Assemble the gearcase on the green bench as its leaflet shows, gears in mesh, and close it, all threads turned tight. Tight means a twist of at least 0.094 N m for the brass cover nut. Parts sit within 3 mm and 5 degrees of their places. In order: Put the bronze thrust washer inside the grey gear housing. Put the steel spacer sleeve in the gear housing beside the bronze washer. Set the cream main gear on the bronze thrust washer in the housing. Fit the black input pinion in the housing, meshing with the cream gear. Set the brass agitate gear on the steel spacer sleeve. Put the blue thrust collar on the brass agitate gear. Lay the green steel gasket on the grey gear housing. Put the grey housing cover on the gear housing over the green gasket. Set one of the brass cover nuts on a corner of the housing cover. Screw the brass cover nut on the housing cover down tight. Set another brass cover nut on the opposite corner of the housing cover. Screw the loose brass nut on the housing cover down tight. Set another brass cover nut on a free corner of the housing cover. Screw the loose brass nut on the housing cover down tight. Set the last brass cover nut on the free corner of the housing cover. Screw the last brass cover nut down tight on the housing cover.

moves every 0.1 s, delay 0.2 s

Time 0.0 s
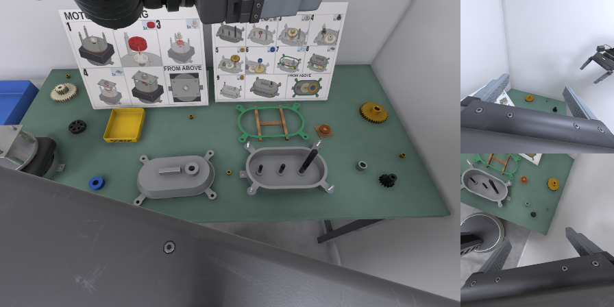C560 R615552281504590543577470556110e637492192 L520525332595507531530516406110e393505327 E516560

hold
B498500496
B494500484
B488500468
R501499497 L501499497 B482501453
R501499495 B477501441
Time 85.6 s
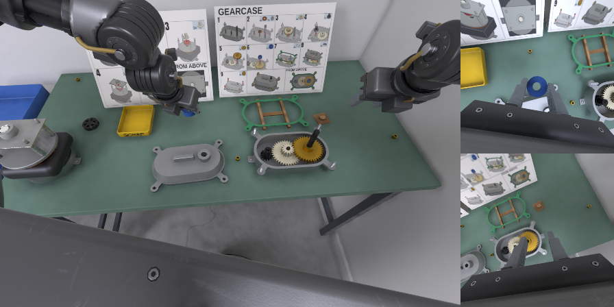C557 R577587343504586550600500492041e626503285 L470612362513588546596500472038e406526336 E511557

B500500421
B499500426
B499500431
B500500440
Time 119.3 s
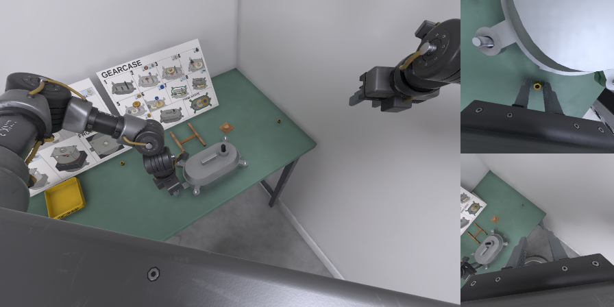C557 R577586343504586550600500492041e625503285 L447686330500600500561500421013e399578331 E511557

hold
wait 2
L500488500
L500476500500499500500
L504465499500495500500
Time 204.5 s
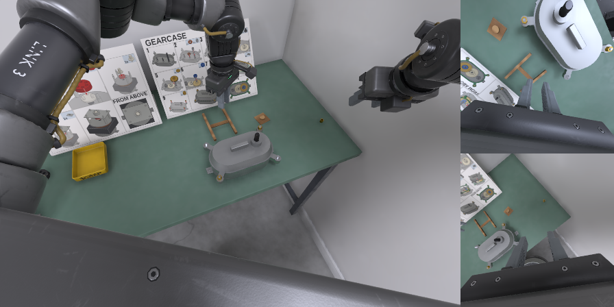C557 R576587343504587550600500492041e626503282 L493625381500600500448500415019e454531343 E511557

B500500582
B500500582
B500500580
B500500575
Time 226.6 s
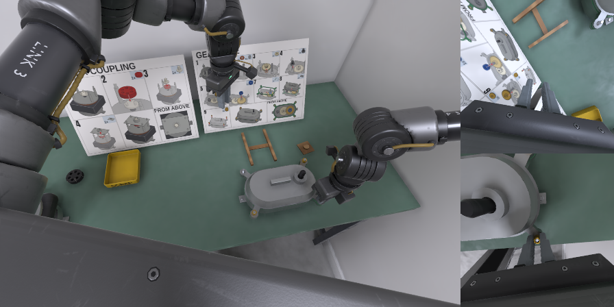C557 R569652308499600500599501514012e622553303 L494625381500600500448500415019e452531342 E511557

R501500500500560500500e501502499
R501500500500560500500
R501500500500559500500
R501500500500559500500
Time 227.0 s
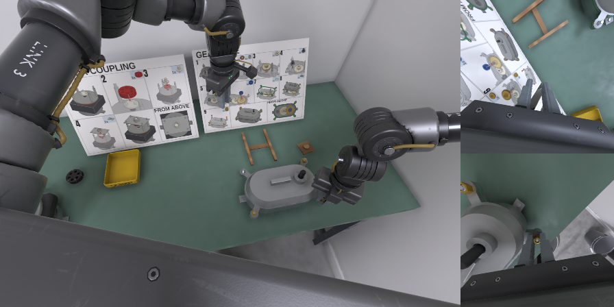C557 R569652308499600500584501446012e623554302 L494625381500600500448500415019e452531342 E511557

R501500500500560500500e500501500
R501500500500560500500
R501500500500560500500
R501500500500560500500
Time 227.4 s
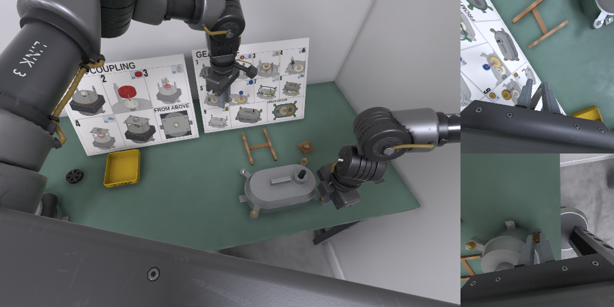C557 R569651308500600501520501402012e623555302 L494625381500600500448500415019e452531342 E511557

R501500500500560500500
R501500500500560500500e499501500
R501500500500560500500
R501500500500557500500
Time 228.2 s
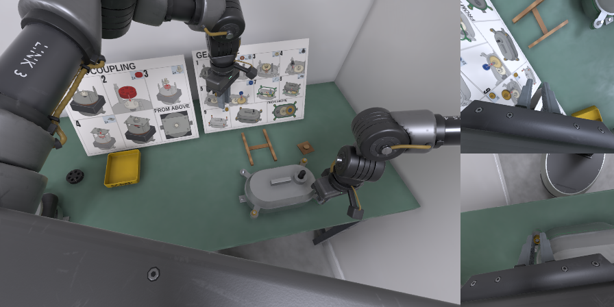C557 R569652309500600500403500475012e623558301 L494626381500600500448500415019e452531342 E511557

hold
R501500500500499500510
R501500500500499500507
hold
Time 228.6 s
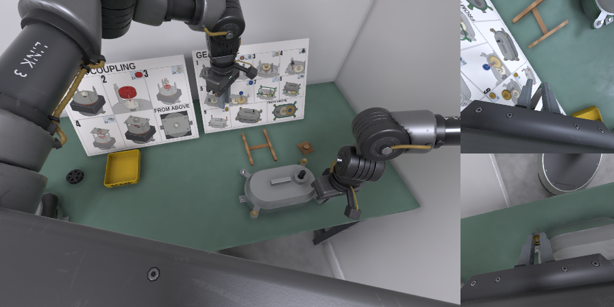C557 R569652309500600500402500479012e623558301 L494626381500600500448500415019e452531342 E511557

R500500499
R499500499500488500500
R499500499500466500500
R500500500500448500500e498494502
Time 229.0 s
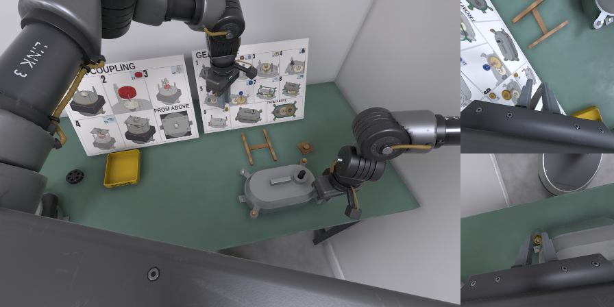C557 R569652309500600500403500477019e623558301 L494626381500600500448500415019e452531342 E511557

R500500500500441500500
R500499500500441500500
R500499500500440500500
R500500500500440500500
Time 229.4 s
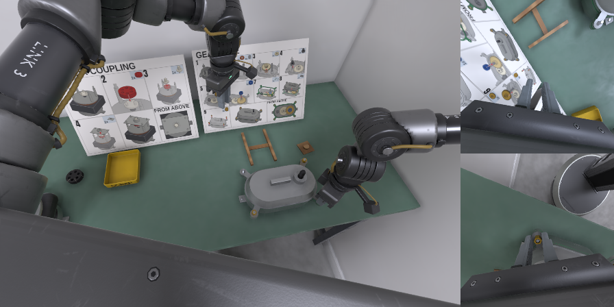C557 R569652308500600500446500416019e623556302 L494625381500600500448500415019e452531342 E511557

R500500500500441500500e497495502
R500500500500441500500
R499499500500440500500
R499500500500440500500
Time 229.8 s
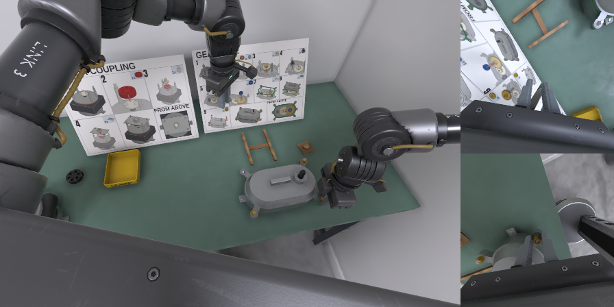C557 R569652309500600500513500401019e623556302 L494625381500600500448500415019e452531342 E511557

R500500500501440500500
R500500500501440500500e500495501
R500500500500440500500
R499500500500441500500
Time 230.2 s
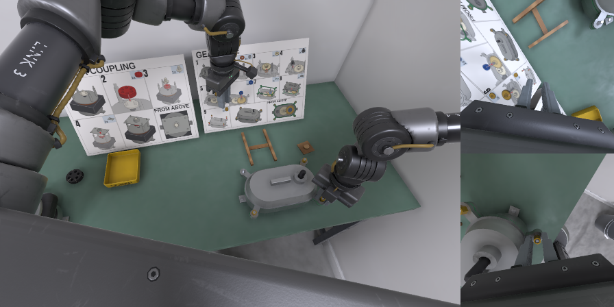C557 R569652309500600500581501441019e623555302 L494625381500600500448500415019e452531342 E511557

R500500500500440500500
R500499500500440500500e498494502
R500499499500441500500
R500500500500441500500
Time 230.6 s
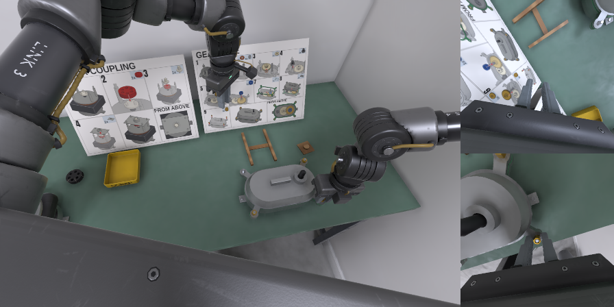C557 R569652308500600500596501527019e622553303 L494625381500600500448500415019e452531342 E511557

R500500499500440500500
R500500500500440500500e497495502
R500500500500440500500
R500500500500440500500
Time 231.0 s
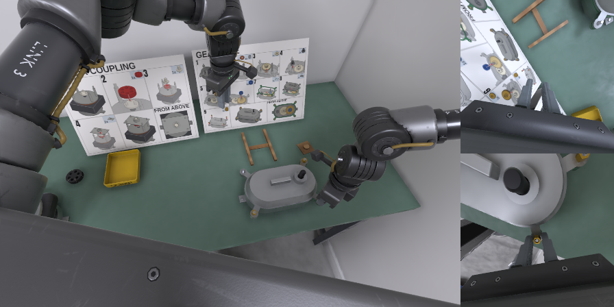C557 R569652308500600500556500583019e621552304 L494625381500600500448500415019e452531342 E511557

R500499500500440500500
R500499500500441500500e498494503
R500500500500441500500
R500500499500452500500
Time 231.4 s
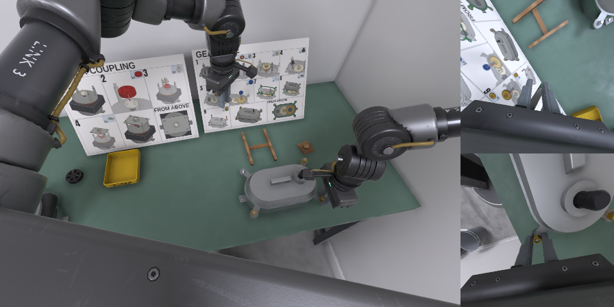C557 R569651308500600500478500598019e620550304 L494625381500600500448500415019e452531342 E511557

R500500500500474500500
hold
R500500500500499500500
hold
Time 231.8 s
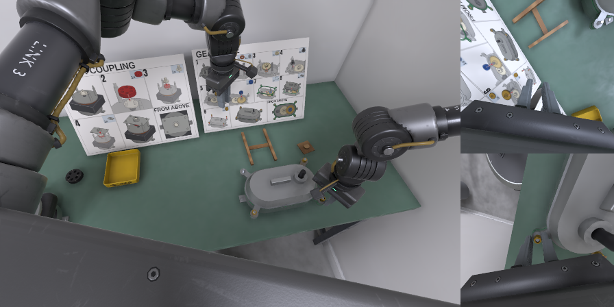C557 R569651308500600500432500573019e620548305 L494625381500600500448500415019e452531342 E511557

hold
R500500500500500500481
hold
hold
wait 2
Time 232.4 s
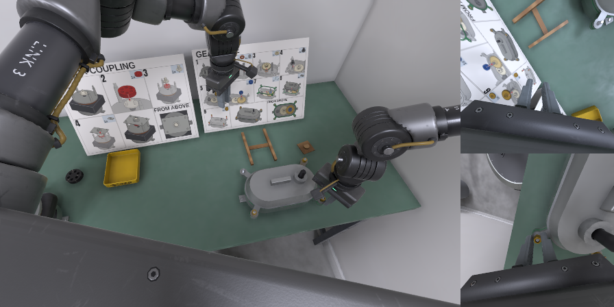C557 R569651309500600500432500573013e620548305 L494625381500600500448500415019e452531342 E511557

hold
R500500499500504500500
R500500499500523500500
R500500499500543500500e502501500
R500500499500556500500
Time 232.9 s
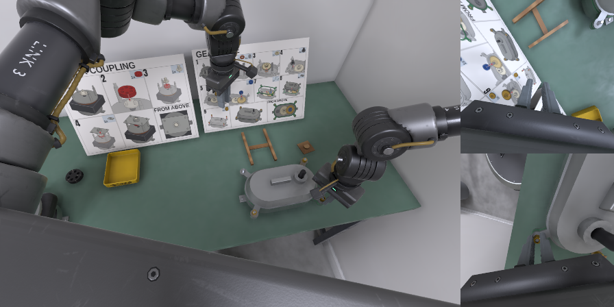C557 R569651308500600500435500576012e620548305 L494625381500600500448500415019e452531342 E511557

R500500500500560500500
R500500500500560500500
R500500500500560500500e504504498
R500500500500560500500
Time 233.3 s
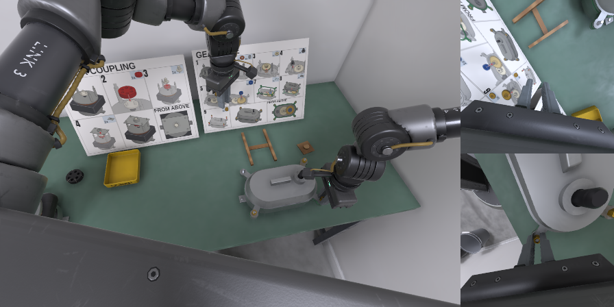C557 R569652308500600500502500600012e620550304 L494625381500600500448500415019e452531342 E511557

R500500500500560500500e502501499
R500500500500560500500
R500500500500559500500
R500500500500560500500
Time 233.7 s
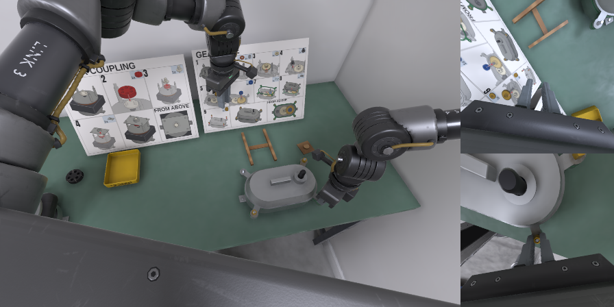C557 R569652308500600500574501567012e621552304 L494625381500600500448500415019e452531342 E511557

R500500500500560500500e503504498
R500500500500559500500
R501500501500559500500e501501499
R501500501500560500500
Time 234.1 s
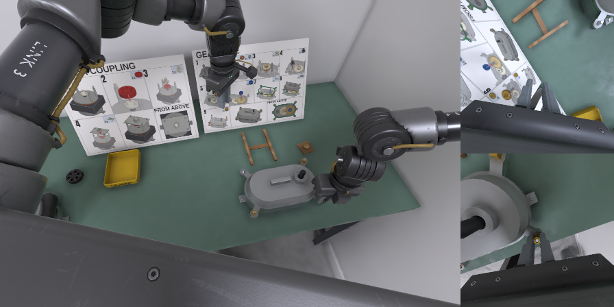C557 R569652308499600500600501493012e622553303 L494625381500600500448500415019e452531342 E511557

R501500501500560500500
R501500500500560500500
R501500500500560499500e501503500
R501500500500559499500
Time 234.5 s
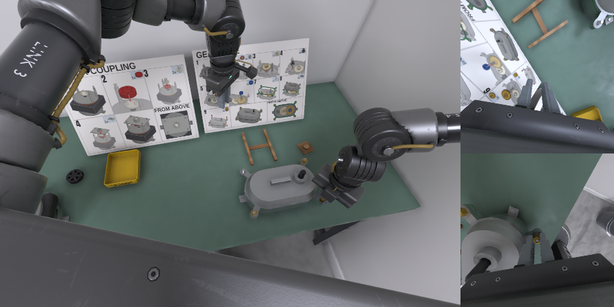C557 R569652309499600500564501423012e623555302 L494625381500600500448500415019e452531342 E511557

R501500500500560499500e499501501
R501500500500559500500
R501500500500559500500
R501500500500560500500e499502500
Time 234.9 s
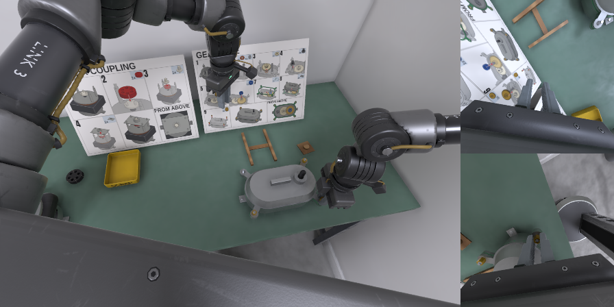C557 R569652309500600500490500401012e623556302 L494626381500600500448500415019e452531342 E511557

R501500500500560500500
R501500499500560500500
R501500499500556500500
R501500499500538500500
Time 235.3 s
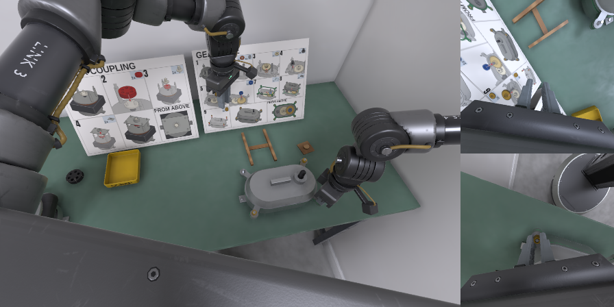C557 R569652309500600500415500447012e623558302 L494625381500600500448500415019e452531342 E511557

hold
hold
hold
R501500499500500500510
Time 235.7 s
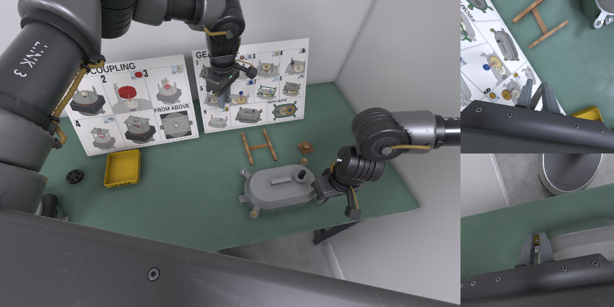C557 R569652309500600500403500478012e624559301 L494625381500600500448500415019e452531342 E511557

R501500499500500500507
hold
hold
R499500500500496500500
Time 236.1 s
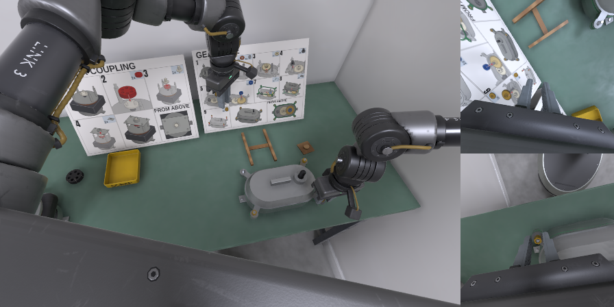C557 R569652308500600500402500478022e624559301 L494625381500600500448500415019e452531342 E511557

R499500500500477500500e498496502
R500500500500457500500
R500499500500443500500
R500499500500441500500
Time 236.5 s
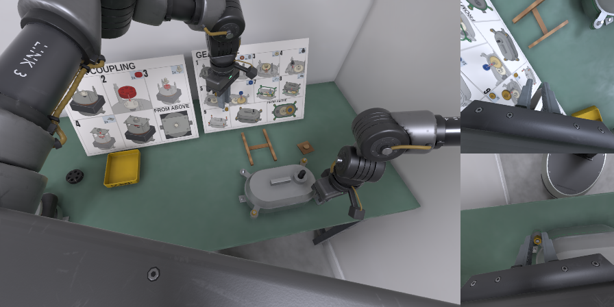C557 R569652308500600500412500452019e623558301 L494625381500600500448500415019e452531342 E511557

R500500500500441500500e498494502
R500500500500440500500
R500500500500440500500
R499500500500440500500
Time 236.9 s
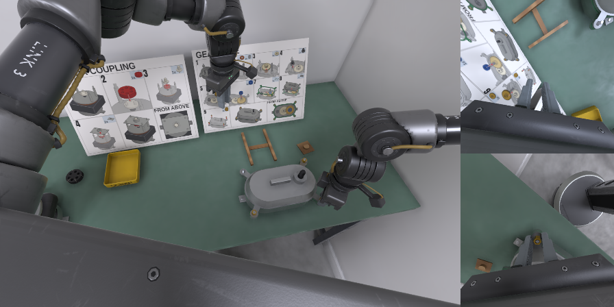C557 R569652309500600500464500407019e623557302 L494625381500600500448500415019e452531342 E511557

R500500500500440500500
R500500500501440500500e497494502
R500500500501440500500
R500499500500440500500
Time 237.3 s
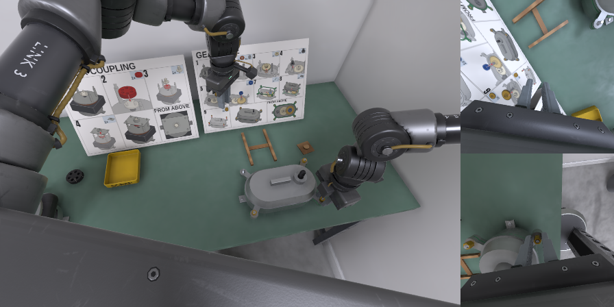C557 R569652309500600500542500409019e623556302 L494626381500600500448500415019e452531342 E511557

R499499499500441500500
R500500499500440500500
R500500500500440500500
R500500500500440500500e498495502
